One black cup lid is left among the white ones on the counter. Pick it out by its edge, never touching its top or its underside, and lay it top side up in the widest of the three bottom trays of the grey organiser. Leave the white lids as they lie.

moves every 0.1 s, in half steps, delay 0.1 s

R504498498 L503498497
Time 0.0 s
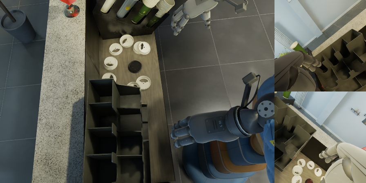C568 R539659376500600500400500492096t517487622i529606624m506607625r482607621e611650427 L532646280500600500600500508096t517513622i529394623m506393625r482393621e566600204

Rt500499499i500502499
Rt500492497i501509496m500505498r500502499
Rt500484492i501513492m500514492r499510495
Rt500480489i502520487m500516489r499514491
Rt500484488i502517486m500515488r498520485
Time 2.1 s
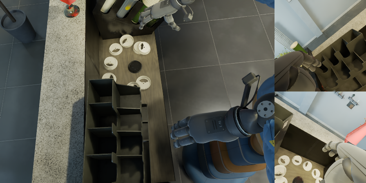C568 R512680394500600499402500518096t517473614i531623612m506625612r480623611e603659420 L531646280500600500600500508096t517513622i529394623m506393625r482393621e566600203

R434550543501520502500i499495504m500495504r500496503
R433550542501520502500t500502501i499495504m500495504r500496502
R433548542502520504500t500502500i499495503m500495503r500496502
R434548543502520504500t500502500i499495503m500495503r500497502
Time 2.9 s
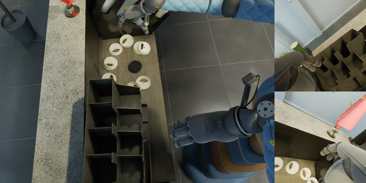C568 R482703415499600500411499545096t517478617i530613619m506615620r481614617e582665404 L531646280500600500600500508096t517513622i529394623m506393625r482393621e566600203

R483510510501506502500t499500500i500499500m500499500
Rt500507502i500494502m500496502
Rt500494498i500503499m500501500
Rt500503501i500500501m500499500
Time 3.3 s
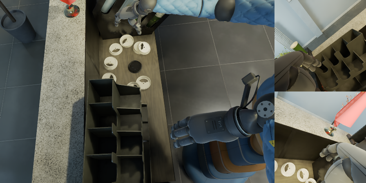C568 R475708419499600501414498550096t517486620i529609621m506612621r481613618e576664399 L531646280500600500600500508096t517513622i529394623m506393625r482393621e566600203

Rt500495499i500504499m500502500
hold
hold
R504494494t500498499
R506492495
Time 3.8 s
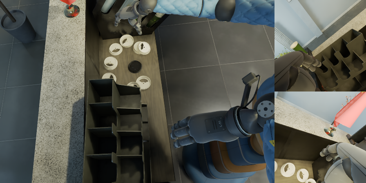C568 R475708419498600501414498550096t517482620i530611620m506613622r481613618e576664399 L531646280500600500600500508096t517513622i529394623m506393625r482393621e566600203

hold
hold
R503496497
hold
R503498497 L504500498
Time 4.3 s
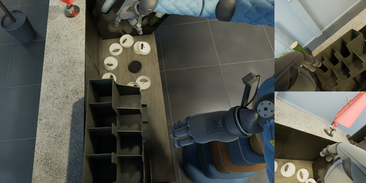C568 R476708419498600501414498550096t517482619i530611620m506613622r481613618e577664400 L531646280500600500600500508096t517513622i529394623m506393625r482393621e566600203

R504506498e495510494 L504506498e494524501
R504514498e494520492 L505516498e492542502
R503522497e494530492 L503524497e494550501
R503528497e494536492 L503530497e494554501
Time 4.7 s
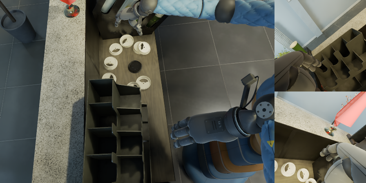C568 R476710419498600501414498550096t517482619i530611620m506613622r481613618e577667399 L532648280500600500600500508096t517513622i529394623m506393625r482393621e565604204

R503536497e494542492 L504536498e495560502
R504542498e494544492 L504544498e493564503
R504548498e496546491 L504550498e494568501
R505546498e496546491 L503548497e494564501
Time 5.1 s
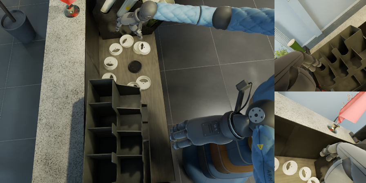C568 R476719418498600501414498550096t517482619i530611620m506613622r481613618e576676398 L532657280500600500600500508096t517513622i529394623m506393625r482393621e564617204

R505540498e495542494 L503540497e496556502
R503536497e495538494 L504538498e496550502
R503532497e493538494 L504536498e496548502
R504534498e493540494 L503536497e496550502
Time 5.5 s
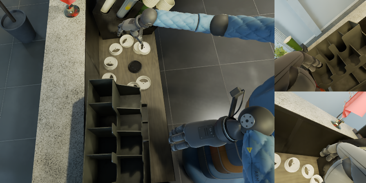C568 R476729418498600501414498550096t517482619i530611620m506613622r481613618e576686397 L531667280500600500600500508096t517513622i529394623m506393625r482393621e563629204

R504536498e494540496 L503536497e496550502
R503538497e494540496 L504538498e496552502
R503534497e494540496 L504538498e496552502
R504536498e495542494 L504540498e496552502
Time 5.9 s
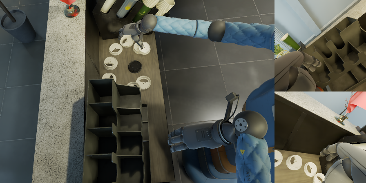C568 R476738418498600501414498550096t517482619i530611620m506613622r481613618e576695397 L531676280500600500600500508096t517513622i529394623m506393625r482393621e562640204

R504536498e496540495 L504538498e496550502
R504536498e494540496 L503536497e496550502
R504534498e494540496 L503536497e496550502
R503534497e494540496 L503536497e496548502
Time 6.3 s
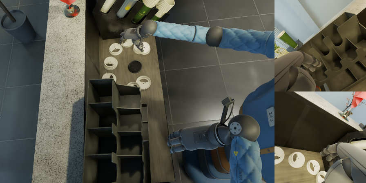C568 R476747418498600501414498550096t517482619i530611620m506613622r481613618e576704396 L531685280500600500600500508096t517513622i529394623m506393625r482393621e562651205

R503536497e494540496 L504538498e496550502
R504536498e494540496 L504538498e495550502
R504538498e496540495 L504540498e496550502
R504536498e494540496 L503536497e496548502
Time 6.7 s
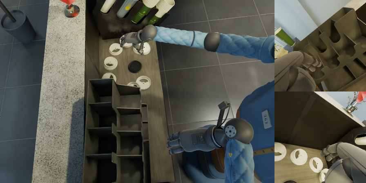C568 R476754418498600501414498550096t517482619i530611620m506613622r481613618e576714396 L532692280500600500600500508096t517513622i529394623m506393625r482393621e561662205

R503534497e495540498 L503534497e495548502
R503536497e494542496 L504538498e495552502
R504536498e494542496 L504538498e495552502
R504536498e495540498 L503536497e495550502
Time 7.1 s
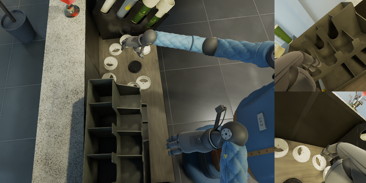C568 R476764418498600501414498550096t517482619i530611620m506613622r481613618e576723396 L532702280500600500600500508096t517513622i529394623m506393625r482393621e560673206

R504534498e495540498 L503536497e495550502
R504534498e494540496 L504536498e495550502
R503534497e494540496 L504534498e494548505
R503534497e494540496 L502536499e494550505
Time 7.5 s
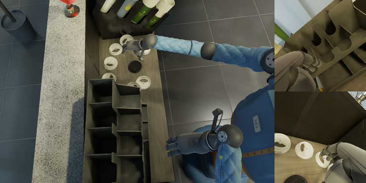C568 R476773418498600501414498550096t517482619i530611620m506613622r481613618e576733396 L532711280500600500600500508096t517513622i529394623m506393625r482393621e559684206

R504532498e494540496 L502534499e494552505
R502526499e493538499 L504530498e494550505
R501520497e494538501 L503524497e492546506
R503514497e493530499 L503516497e494538507
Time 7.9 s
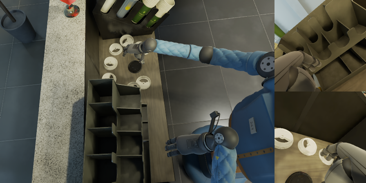C568 R476781418498600501414498550096t517482619i530611620m506613622r481613618e576742396 L532719280500600500600500508096t517513622i529394623m506393625r482393621e557694207

R504504498e494516496 L503506497e496526506
Le499510503
hold
L504500498
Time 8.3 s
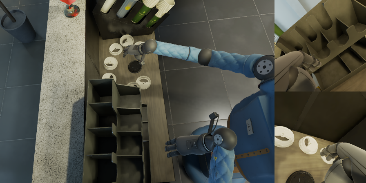C568 R476783419498600501414498550096t517482619i530611620m506613622r481613618e575746396 L531721280500600500600500508096t517513622i529394623m506393625r482393621e556700209

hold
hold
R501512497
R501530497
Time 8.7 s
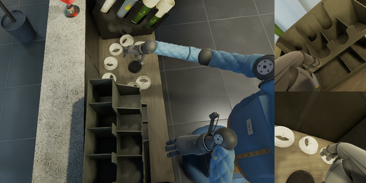C568 R476783418498600501414498550096t517482619i530611620m506613622r481613618e575746396 L532721280500600500600500508096t517513622i529394623m506393625r482393621e556700209

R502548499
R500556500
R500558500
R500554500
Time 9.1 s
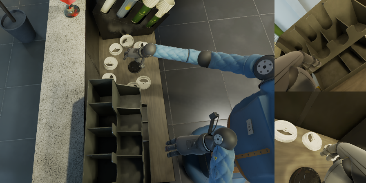C568 R475793419498600501414498550096t517482619i530611620m506613622r481613618e575748394 L532721280500600500600500508096t517513622i529394623m506393625r482393621e556700209

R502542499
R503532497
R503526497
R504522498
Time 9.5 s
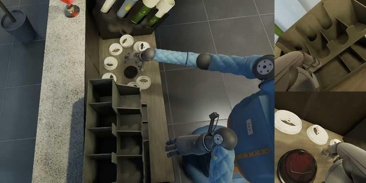C568 R475802419498600501414498550096t517482619i530611620m506613622r481613618e574749391 L532721280500600500600500508096t517513622i529394623m506393625r482393621e556700209

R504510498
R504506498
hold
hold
